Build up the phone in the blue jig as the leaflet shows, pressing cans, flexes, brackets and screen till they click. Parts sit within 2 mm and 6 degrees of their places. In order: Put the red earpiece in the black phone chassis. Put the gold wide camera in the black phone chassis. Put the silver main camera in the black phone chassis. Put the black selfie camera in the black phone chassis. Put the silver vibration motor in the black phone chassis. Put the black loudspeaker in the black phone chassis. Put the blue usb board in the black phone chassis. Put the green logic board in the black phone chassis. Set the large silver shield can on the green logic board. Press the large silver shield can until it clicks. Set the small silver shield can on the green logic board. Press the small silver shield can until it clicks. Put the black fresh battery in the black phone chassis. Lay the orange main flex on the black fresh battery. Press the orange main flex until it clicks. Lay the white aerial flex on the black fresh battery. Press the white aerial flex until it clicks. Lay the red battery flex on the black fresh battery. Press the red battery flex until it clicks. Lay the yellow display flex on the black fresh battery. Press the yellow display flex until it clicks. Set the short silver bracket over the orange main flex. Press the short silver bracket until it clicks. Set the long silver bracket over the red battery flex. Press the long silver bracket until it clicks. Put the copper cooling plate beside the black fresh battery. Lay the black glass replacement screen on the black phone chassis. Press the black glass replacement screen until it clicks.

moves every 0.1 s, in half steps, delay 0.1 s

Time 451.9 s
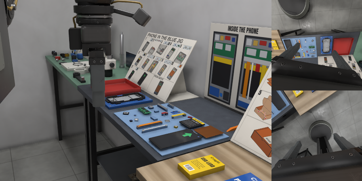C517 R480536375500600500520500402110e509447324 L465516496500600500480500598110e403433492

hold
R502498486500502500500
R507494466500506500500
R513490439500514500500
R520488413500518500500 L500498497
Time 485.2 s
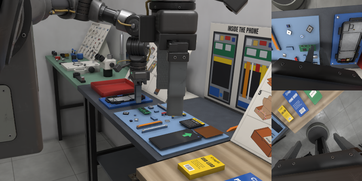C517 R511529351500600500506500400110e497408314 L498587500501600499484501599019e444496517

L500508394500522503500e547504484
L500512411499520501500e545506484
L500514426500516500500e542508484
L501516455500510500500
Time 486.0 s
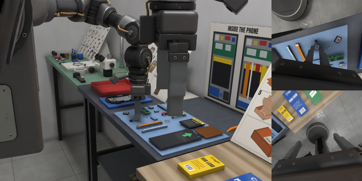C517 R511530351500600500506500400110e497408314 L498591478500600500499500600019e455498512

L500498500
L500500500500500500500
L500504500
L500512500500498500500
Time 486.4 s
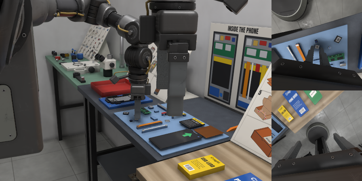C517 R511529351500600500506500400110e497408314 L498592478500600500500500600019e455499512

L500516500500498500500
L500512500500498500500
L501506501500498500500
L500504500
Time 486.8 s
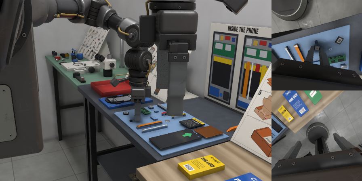C517 R511529351500600500506500400110e497408314 L499594478500600500499500600019e455500512

hold
hold
L500498500500500500493
hold
hold
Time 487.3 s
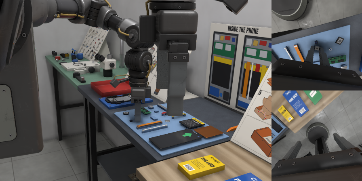C517 R511529351500600500506500400110e497408314 L499594478500600500498500600015e455500512

hold
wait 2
L500490500
L500480503500502500500
L499470518501510499500
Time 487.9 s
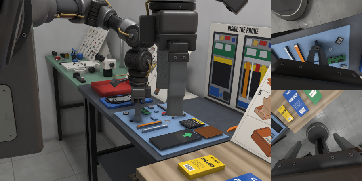C517 R511530351500600500506500400110e497408314 L499593478500600500498500600013e455499512

L499466537503518497500
L498470561504526493500
L499480575504534493500
L498488582507538493500
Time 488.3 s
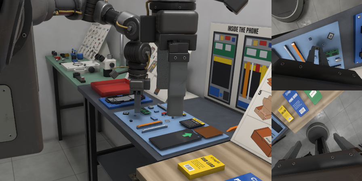C517 R511530351500600500506500400110e497408314 L498587487503600501512498599013e447496516

L498492582508538494500
L499494581508538494500e458490513
L498494582508538494500e455490513
L497496584508538494500e457492512
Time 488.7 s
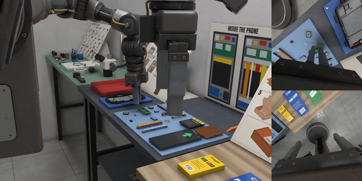C517 R511529351500600500506500400110e497408314 L498585504508600505538492592013e438494518

L498498582508538494500
L499498581510538493500
L498500579511536494500
L498502579513536495500
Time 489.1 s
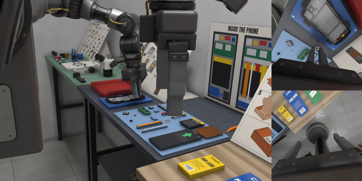C517 R511529351500600500506500400110e497408314 L498585521515599507561485578013e431494520

L498504579511536497500
L498506577511536497500
L498508574510534495500
L498508561510528495500
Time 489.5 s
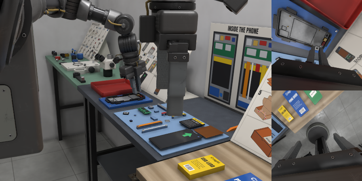C517 R511529351500600500506500400110e497408314 L497586536519598510578478559013e428495520

L499510548508522497500e497500503
L500512530507514498500
L501512517
L500510506
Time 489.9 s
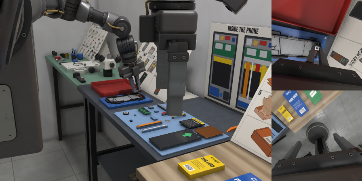C517 R511529351500600500506500400110e497408314 L497588545522597512585474547013e428496520

hold
hold
hold
L500502500
L500508500500502500500
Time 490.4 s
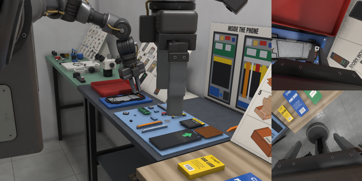C517 R511529351500600500506500400110e497408314 L497589546523597512585474547013e428496520

L500510500
L500510500
L501508499
L501506499
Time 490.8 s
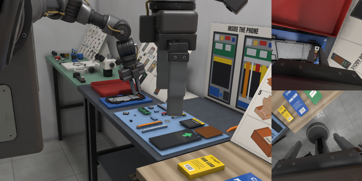C517 R511529351500600500506500400110e497408314 L497591546523597512585474546013e429497520

hold
L500500500500500500504
hold
hold
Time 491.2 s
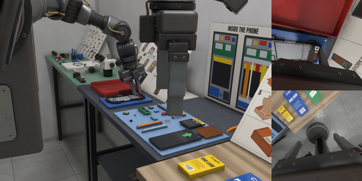C517 R511529351500600500506500400110e497408314 L497592546523597512585474546015e429497520

hold
hold
hold
L498490496
L498480487500500500496
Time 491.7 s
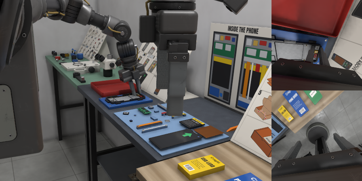C517 R511530351500600500506500400110e497408314 L497592546523597512585474546017e429497520

L497476462497500503500
L496480434496500507500
L495486411496500510500
L493490398496500510500e511488497
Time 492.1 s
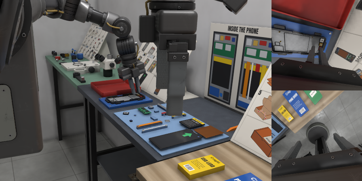C517 R511529351500600500506500400110e497408314 L496587534519598510586478547014e428495520

L491494391493500510500e520488496
L491496389493500510500e527490495
L492498390492500512500
L493502393493500513500
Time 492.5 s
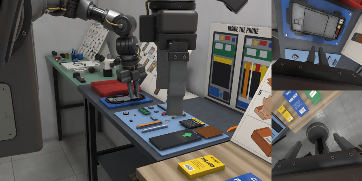C517 R511530351500600500506500400110e497408314 L495587512512599507587486547014e432493520

L493502393493500510500
L491506391493500510500
L490508399493500510500
L493510407493500510500e557500482
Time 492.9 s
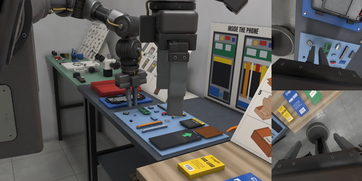C517 R511529351500600500506500400110e497408314 L493587491505600503588494548014e442494517

Re499500501 L495512425495500509500
L496512442496500507500
L496514463
L498516482
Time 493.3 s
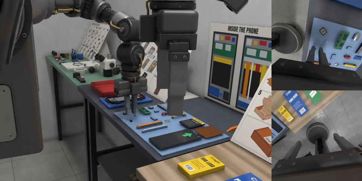C517 R511530351500600500506500400110e497408314 L492590478500600501588500548014e451494514

L500510494
hold
hold
hold
L500508500
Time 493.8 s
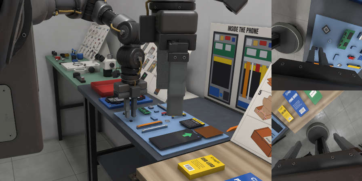C517 R511529351500600500506500400110e497408314 L492591478500600500588500548014e452495514

L500516500
L500518500
L500512500
hold
